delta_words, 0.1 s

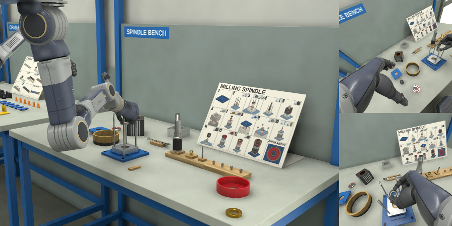R -172 376 1546, -24 70 67, 94 0 34, 8, tips 15 30 124, 15 62 125, 7 44 64, -10 43 57, -22 42 52. L -474 229 1763, 18 94 -29, -86 0 -52, 96, tips 15 12 123, 21 -106 124, 4 -106 125, -13 -107 122, -28 -104 102. Base. Camera 1382, 0 22 98, 100 -1 0

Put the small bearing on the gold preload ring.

R down 31 close 8t500504499i500496499m500500500l500500500 L right 0 B500500500
